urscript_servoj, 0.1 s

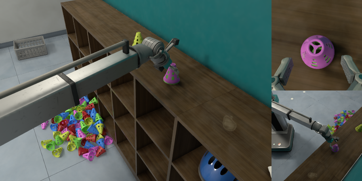R joints -59 225 225 0 -51 0, 597 900 357, 33 54 -77, 85 -52 -1, 70. Torso joints 668. Camera 672 55 899, -21 76 -62, 97 26 -1
servoj([-1.0237, 0.225, 0.225, 0.0037, -0.8857, 0.0034])
rq_move(0)
set_torso([0.668])

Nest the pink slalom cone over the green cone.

servoj([-1.0253, 0.208, 0.208, -0.0002, -0.8735, 0.0055])
